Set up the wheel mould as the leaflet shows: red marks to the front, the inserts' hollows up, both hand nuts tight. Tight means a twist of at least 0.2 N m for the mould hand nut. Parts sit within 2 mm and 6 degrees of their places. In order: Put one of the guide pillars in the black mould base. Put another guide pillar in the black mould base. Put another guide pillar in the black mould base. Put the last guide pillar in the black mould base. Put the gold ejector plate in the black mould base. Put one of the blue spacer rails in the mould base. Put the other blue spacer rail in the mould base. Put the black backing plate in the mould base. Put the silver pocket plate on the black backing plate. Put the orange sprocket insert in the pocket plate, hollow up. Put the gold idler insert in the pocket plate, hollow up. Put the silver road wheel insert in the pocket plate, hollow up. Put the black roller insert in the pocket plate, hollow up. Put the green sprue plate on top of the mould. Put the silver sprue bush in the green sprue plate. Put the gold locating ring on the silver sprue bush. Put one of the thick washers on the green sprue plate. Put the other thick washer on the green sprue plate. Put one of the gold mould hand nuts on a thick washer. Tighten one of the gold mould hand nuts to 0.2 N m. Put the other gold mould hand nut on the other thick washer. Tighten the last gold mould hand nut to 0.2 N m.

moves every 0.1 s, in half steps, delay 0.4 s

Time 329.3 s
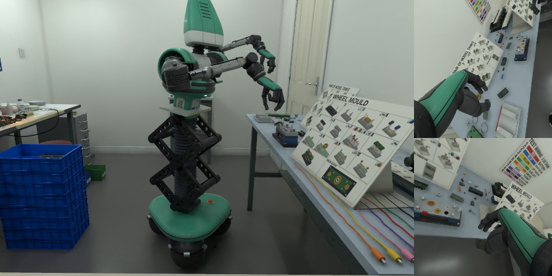C516 R569547544501600500592499462024t515527625i523566626m506567625r490540566l479539559e469517518 L594515680500600500428500570024t515473624i524434625m506434625r490460566l479461560e519484756

R404448478501492503500
R405448474502492501500
R407448471502492501500
R408446469502492501500
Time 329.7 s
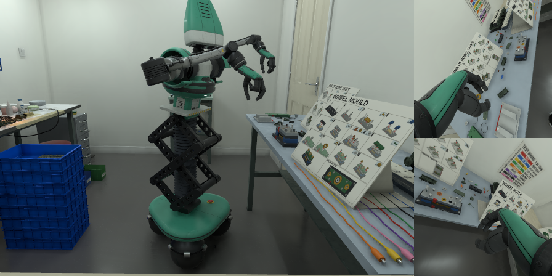C516 R548537542501600499594499466024t515527625i523566626m506567625r490540566l479539559e448511519 L594515680500600500428500570024t515473624i524434625m506434625r490460566l479461560e519484756

R409448467502494501500e413492553
R417452470502494501500
R426458474502494501500
R443466477
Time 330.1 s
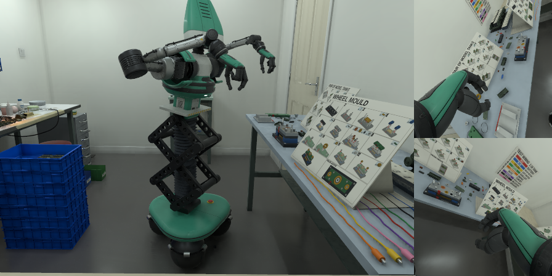C516 R528526536501600500596499471024t515527625i523566626m506567625r490540566l479539559e425506529 L594515680500600500428500570024t515473624i524434625m506434625r490460566l479461560e519484756

R460476484501498503500
R479488491501498503500
hold
R498498499500500500500
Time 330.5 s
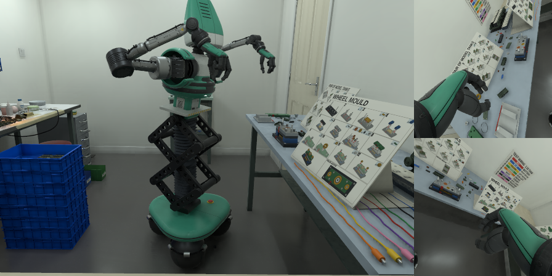C516 R513517530501600500597499475024t515527625i523566626m506567625r490540566l479539559e413506538 L594515680500600500428500570024t515473624i524434625m506434625r490460566l479461560e519485756

R500500500
R500500500
hold
hold
hold
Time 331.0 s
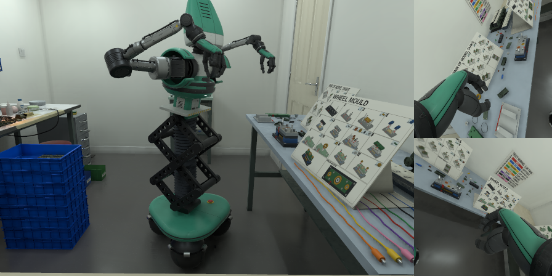C516 R510515529500600500597500475024t515527625i523566626m506567625r490540566l479539559e411506539 L594515680500600500428500570024t515473624i524434625m506434625r490460566l479461560e519485756

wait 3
E492492
E469468
E439437
E414410
R500500500 E405402
E417414
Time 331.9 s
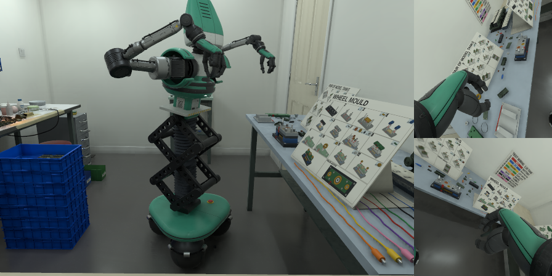C516 R510515529500600500597500475024t515527625i523566626m506567625r490540566l479539559e411506539 L594515680500600500428500570024t515473624i524434625m506434625r490460566l479461560e519485756

E446444
hold
hold
hold
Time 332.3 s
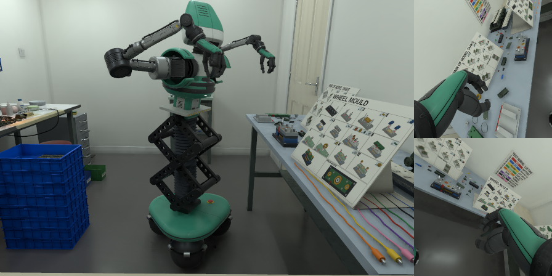C516 R510515529500600500597500475024t515527625i523566626m506567625r490540566l479539559e411506539 L594515680500600500428500570024t515473624i524434625m506434625r490460566l479461560e519485756

hold
hold
hold
B499500500
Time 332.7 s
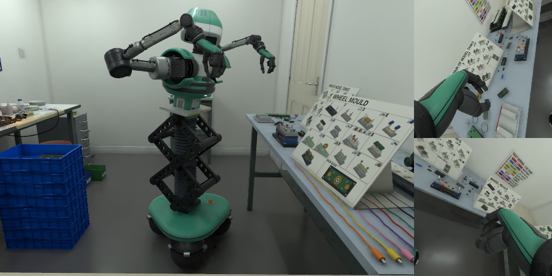C516 R510515529500600500597500475024t515527625i523566626m506567625r490540566l479539559e411506539 L594515680500600500428500570024t515473624i524434625m506434625r490460566l479461560e519485756

B494497503
B485493509
B474488515
B465483519
B458479523
B454477526
